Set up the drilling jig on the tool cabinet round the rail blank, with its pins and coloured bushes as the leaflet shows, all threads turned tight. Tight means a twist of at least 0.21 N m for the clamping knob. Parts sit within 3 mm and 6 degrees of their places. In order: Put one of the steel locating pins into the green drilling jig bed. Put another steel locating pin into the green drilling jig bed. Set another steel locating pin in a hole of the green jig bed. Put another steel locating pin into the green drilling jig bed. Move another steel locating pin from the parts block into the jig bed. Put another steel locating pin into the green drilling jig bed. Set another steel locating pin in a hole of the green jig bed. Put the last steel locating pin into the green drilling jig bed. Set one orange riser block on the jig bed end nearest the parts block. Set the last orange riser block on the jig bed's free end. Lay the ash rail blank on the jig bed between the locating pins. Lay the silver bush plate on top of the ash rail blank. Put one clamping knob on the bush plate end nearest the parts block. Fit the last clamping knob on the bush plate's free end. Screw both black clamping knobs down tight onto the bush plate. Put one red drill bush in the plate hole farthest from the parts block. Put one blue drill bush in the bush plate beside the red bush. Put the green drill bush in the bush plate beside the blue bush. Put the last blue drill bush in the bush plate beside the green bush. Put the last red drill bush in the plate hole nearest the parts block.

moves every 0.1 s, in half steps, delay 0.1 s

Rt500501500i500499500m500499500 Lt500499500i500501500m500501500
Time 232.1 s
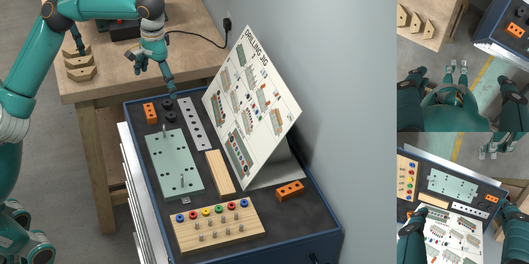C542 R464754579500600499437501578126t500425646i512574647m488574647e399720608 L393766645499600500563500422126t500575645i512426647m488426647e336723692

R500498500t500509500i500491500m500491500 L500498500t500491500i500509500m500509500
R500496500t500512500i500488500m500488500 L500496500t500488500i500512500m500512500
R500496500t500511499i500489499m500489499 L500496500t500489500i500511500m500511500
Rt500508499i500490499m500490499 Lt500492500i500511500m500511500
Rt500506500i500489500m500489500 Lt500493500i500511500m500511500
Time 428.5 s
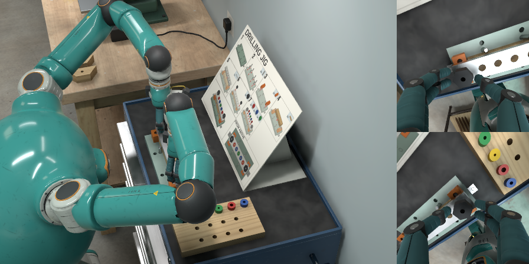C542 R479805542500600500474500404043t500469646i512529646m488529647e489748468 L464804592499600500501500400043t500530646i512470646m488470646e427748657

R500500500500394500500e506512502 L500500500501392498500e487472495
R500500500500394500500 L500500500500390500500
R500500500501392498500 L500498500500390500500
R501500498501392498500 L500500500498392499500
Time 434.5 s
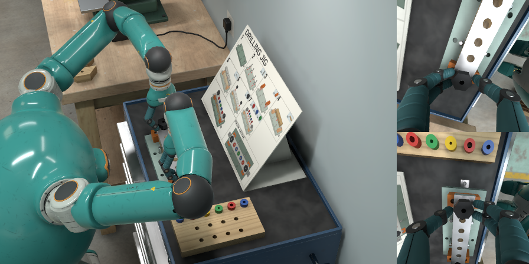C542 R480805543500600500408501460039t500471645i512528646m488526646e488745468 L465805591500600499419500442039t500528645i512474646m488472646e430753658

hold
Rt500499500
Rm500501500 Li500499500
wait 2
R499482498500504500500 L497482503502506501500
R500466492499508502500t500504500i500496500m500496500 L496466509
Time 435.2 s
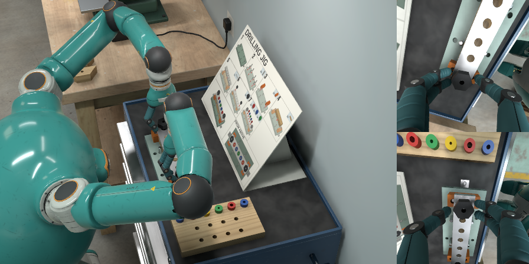C542 R480805543500600501408501460042t500470645i512529646m488529647e488745468 L465805591500600499419500442043t500530646i512471646m488471647e430753658

R509462488499520502500t500505500m500495500 L495458519
R523472483499534502500t500505500i500496500m500495500 L495460534
R540488475498550499500t500501500i500499500m500499500 L492470562
R552502466498562501500t500506499i500496500m500495499 L489480588499500502500
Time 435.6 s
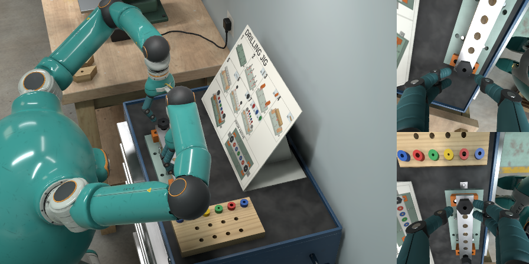C542 R483798540500600500402500479033t500474645i512525646m488525647e485743464 L464796597500600500417500444043t500530646i512471646m488471647e423751662

R557512465499566502500t500502500i500497500m500498500 L488486600e431508550
R557516463502566501500t500508498i500495499m500494499 L487490604e426504545
R557516463500566500500t500499500i500501500m500500501 L488490602
R557516463499566502500t500498501i500500501 L486492602
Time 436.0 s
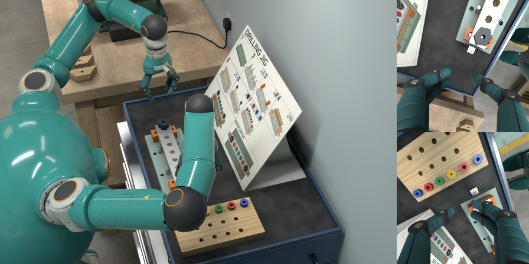C542 R493800534499600501402499521027t500478645i512522646m488522646e484745459 L461793616500600499417499444043t500530646i512471646m488471647e412752670

R557516465499566502500i500501501m500502500e491506479 L487494598
R555520465500566500500e491504481 L489500588502500501500
R550526466500566500500 L492508562
R545534470502564501500 L495516536
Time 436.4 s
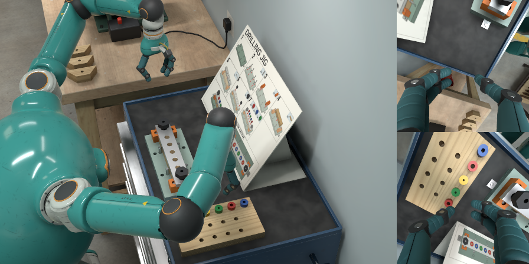C542 R507804525499600501429498570029t500476646i512523647m488522646e482748453 L459792639500600499417499444043t500530646i512471646m488471647e396755677

R530534481502548501500 L498512514
R515528491500530500500
R503520497500516500500
R500510500501508498500
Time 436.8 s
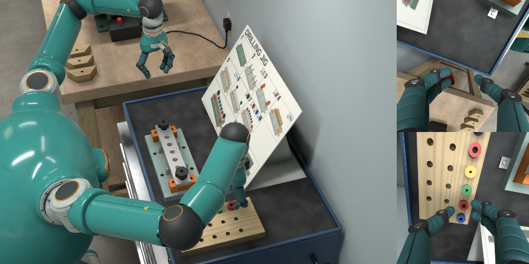C542 R513811521498600502454497589029t500476646i512523647m488523646e482750452 L458794642500600500417499444043t500530646i512471646m488471647e395756677

R500504500
hold
R500500500
hold
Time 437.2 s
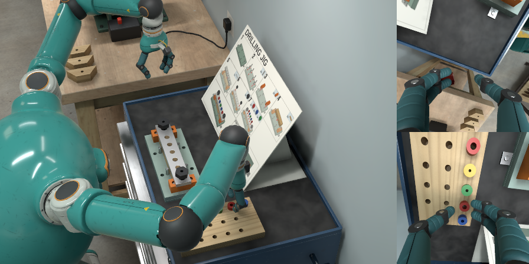C542 R513812521499600502456498590029t500476646i512523647m488523646e482750451 L458794642500600500417500444043t500530646i512471646m488471647e395756677

hold
R501508502
R501516504
R501520502
R502518501
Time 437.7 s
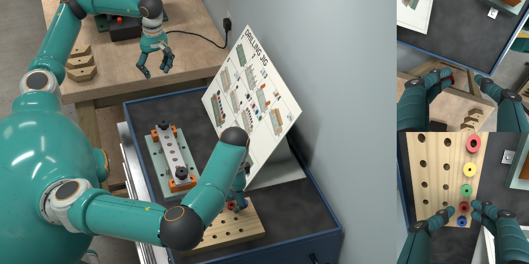C542 R513814522499600502456497590029t500476646i512523647m488523646e482751452 L458794642500600500417500444043t500530646i512471646m488471647e395756677

R500510500
hold
hold
Rt500505500i500495500m500497500
Rt500506500m500496500
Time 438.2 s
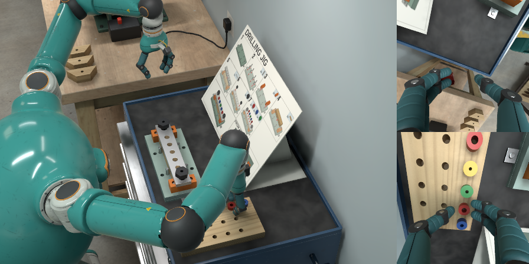C542 R513816522499600502456498590029t500476646i512523647m488523646e483751452 L458794641500600500417500444043t500530646i512471646m488471647e395756677

Rt500506500i500495500m500496500
Rt500506500i500495500m500496500
Rt500506500i500495500m500496500
Rt500506500i500495500m500496500
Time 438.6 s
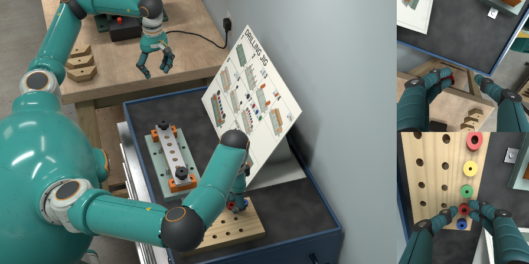C542 R513816522499600502456497590018t500483646i512517647m488518646e483751452 L458794641500600500417500444043t500530646i512471646m488471647e395756677

Rt500502499i500499499m500499500
Rt500506497i500495498m500497499
R500502500t500510495i500492496m500493497
Rt500512494i500490496m500491496
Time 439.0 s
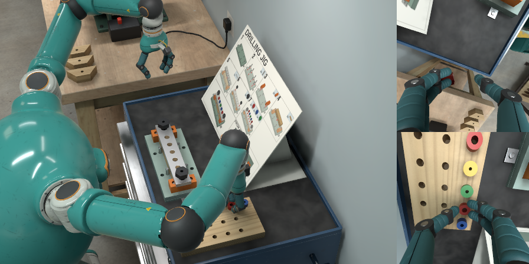C542 R513816522499600502456497590014t500486646i512516647m488517647e483751452 L458794642500600500417500444043t500530646i512471646m488471647e395756677

Rt500511495
hold
Rt500511496
Rm500492498
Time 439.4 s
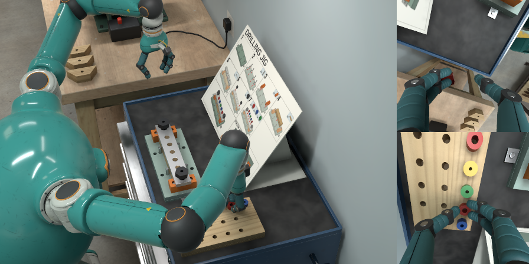C542 R513816522499600502456497590012t500486645i512515646m488516646e483751452 L458794642500600500417500444043t500530646i512471646m488471647e395756677

hold
R500498500
R500486500
R499470502
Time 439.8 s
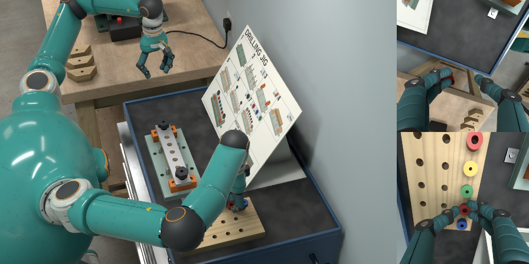C542 R513816522499600502456497590012t500486645i512515646m488516646e483751452 L458794642500600500417500444043t500530646i512471646m488471647e395756677

R496460507500494500500
R490460516500486500500
R471466538499472502500
R457474561500458500500e515478545
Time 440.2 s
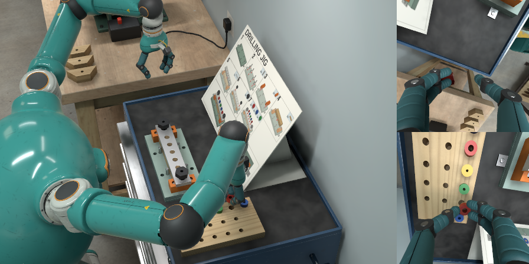C542 R511807524499600503450497586012t500486645i512515646m488516646e483748454 L458794641500600500417500444043t500530646i512471646m488471647e395756677

R447482575498452499500e517474554
R442486580500450500500
R439488581500448500500
R441490582500448500500
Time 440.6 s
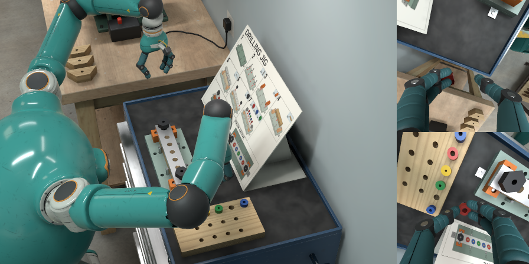C542 R499804540498600501422498563012t500486645i512515646m488516646e487744467 L458794642500600500417500444043t500530646i512471646m488471647e395756677

R441490582500448500500
R441488582502450501500
R441488582502450501500
R441488582500448500500
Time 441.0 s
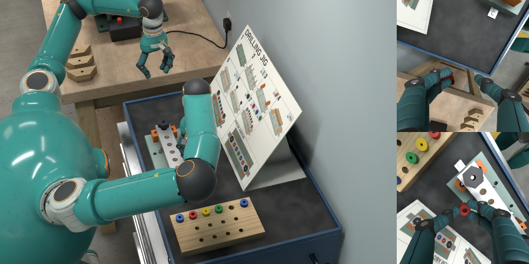C542 R486801558498600501404498529012t500486645i512515646m488516646e490742485 L458794642500600500417500444043t500530646i512471646m488471647e395756677

R441488582500448500500e498488588
R442488580502450501500
R445494575502454501500m500491497 L500500500
R454502564500460500500
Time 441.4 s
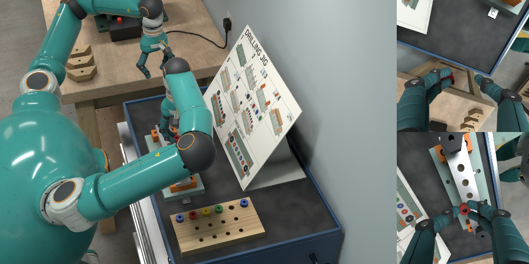C542 R474799575498600500400497491012t500486645i512515646m488516646e489741504 L458794642499600500417500444043t500530646i512471646m488471647e395756677

R473512540500472500500
R487516517502484501500
R495514505
R498508501500498500500
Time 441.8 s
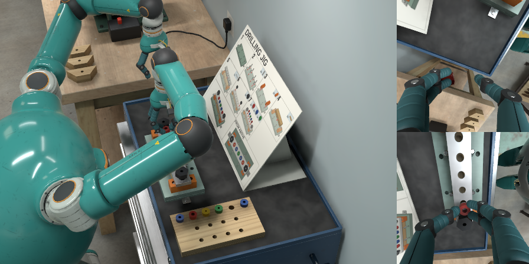C542 R468801583497600499404497473012t500486645i512515646m488516646e489742511 L458794642500600500417500444043t500530646i512471646m488471647e395756677

hold
R502502501
hold
hold
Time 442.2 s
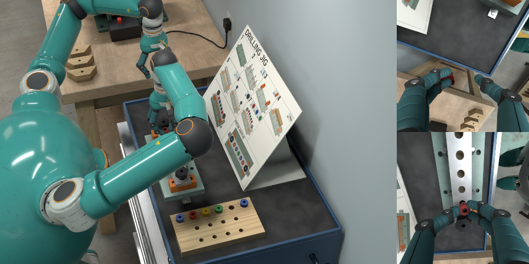C542 R468802583498600499404497472012t500486645i512515646m488516646e489743511 L458794642500600500417500444043t500530646i512471646m488471647e395756677

hold
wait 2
R504504499
R506508500
R504510499
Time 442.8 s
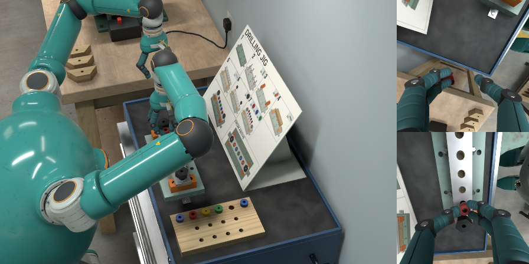C542 R468802583498600499404497472012t500486645i512515646m488516646e489743511 L458794642500600500417500444043t500530646i512471646m488471647e395756677

R500508500
R500508500
R500510500
R500510500
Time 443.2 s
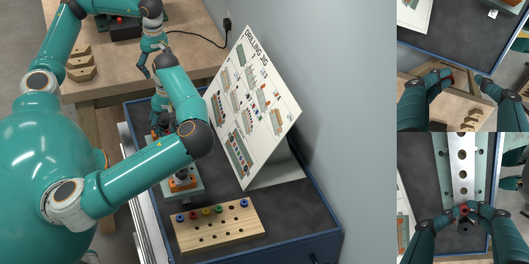C542 R469804583498600499404497472012t500486645i512515646m488516646e489744511 L458794642500600500417500444043t500530646i512471646m488471647e395756677

R500512500500502500500
R500510500
R500508500
hold
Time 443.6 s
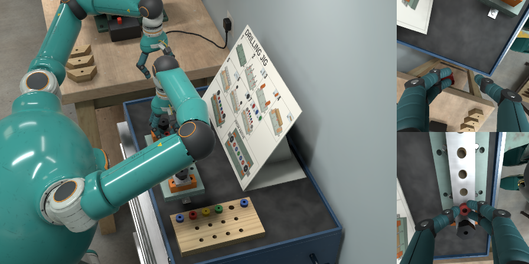C542 R469807583498600499404497473012t500486645i512515646m488516646e490745511 L458794642500600500417500444043t500530646i512471646m488471647e395756677

hold
Rt500508497i500493498m500493497
Rt500503499i500498499m500497499
Rt500499500i500501500m500501500
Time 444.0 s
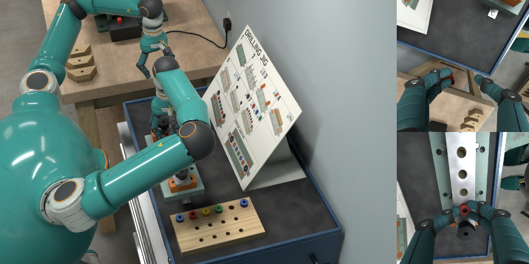C542 R469807583498600499404497473012t500486645i512515646m488516646e490745511 L458794641500600500417500444043t500530646i512471646m488471647e395756677

Rt500498500i500502500m500502500
Rt500497500i500503500m500503500
Rt500496500i500504500m500504500
Rt500491500i500506500m500506500
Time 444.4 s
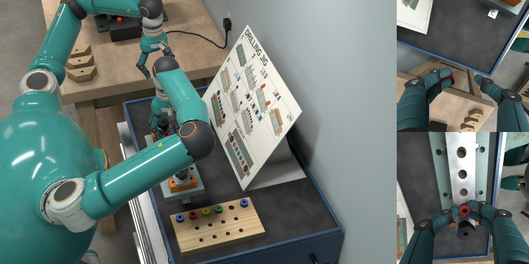C542 R469807583498600499404497473018t500484645i512518646m488519646e490745511 L458794641500600500417500444043t500530646i512471646m488471647e395756677

Ri500504500m500503500
Rt500496500
hold
hold
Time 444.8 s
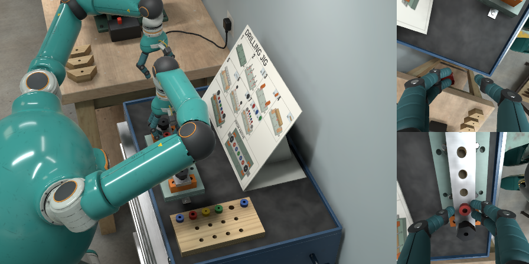C542 R469807583498600499404497473029t500476645i512522647m488523646e490745511 L458794641500600500417500444043t500530646i512471646m488471647e395756677

hold
R500486500
R501470498
R503460488500504500500
R503462472500510500500
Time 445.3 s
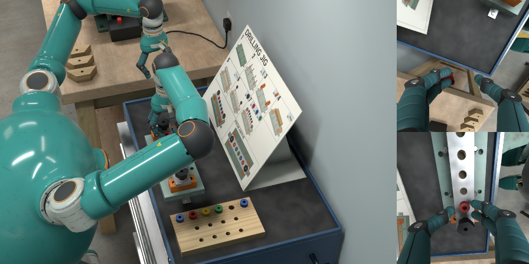C542 R469802582498600499403497474029t500476645i512522647m488523646e489743510 L458794642500600500417500444043t500530646i512471646m488471647e395756677

R506474444500520500500
R511488418500526500500
R515498403500530500500e499488401
R516502399500532500500
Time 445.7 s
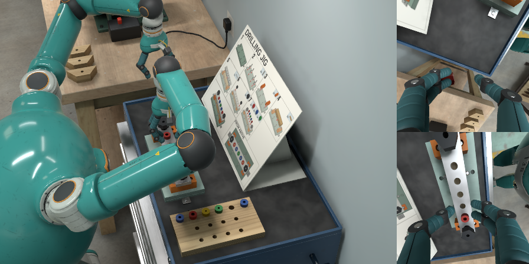C542 R471798569498600500401498489029t500476645i512522647m488523646e490741499 L458794642500600500417500444043t500530646i512471646m488471647e395756677

R514502398499532502500
R514504398498530501500
R514502398498530499500
R514502400498532499500
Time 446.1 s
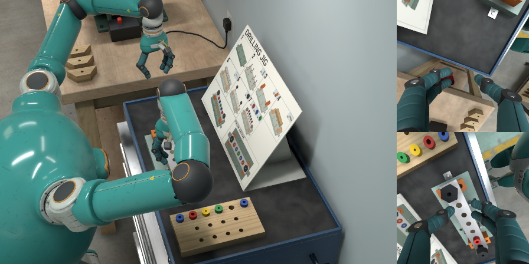C542 R474799547498600501401498512029t500476645i512522647m488523646e488741475 L458794642500600500417500444043t500530646i512471646m488471647e395756677

R514502400499532502500 L500500500
R514504398499530502500
R514508400498530499500
R514516408498530499500
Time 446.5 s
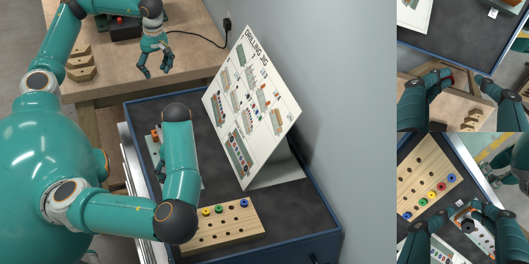C542 R478799525497600502406497535029t500476645i512522647m488523646e479745452 L458794642500600500417500444043t500530646i512471646m488471647e395756677

R510536430498528499500
R507552458498524499500
R505548483500516500500
R501534496500510500500
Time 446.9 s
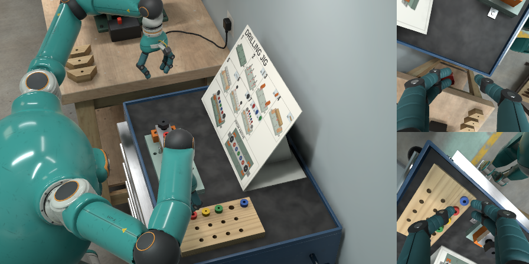C542 R480809512498600502416497554029t500476645i512522647m488523646e470752437 L458794642500600500417500444043t500530646i512471646m488471647e395756677

R500520500e500498500
R500510500500502500500
hold
hold
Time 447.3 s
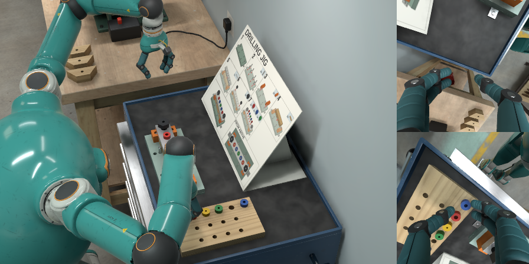C542 R479812512498600502417497556029t500476645i512522647m488523646e470751436 L458794642500600500417500444043t500530646i512471646m488471647e395756677

hold
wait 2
R497508503
R495516505
R495520503
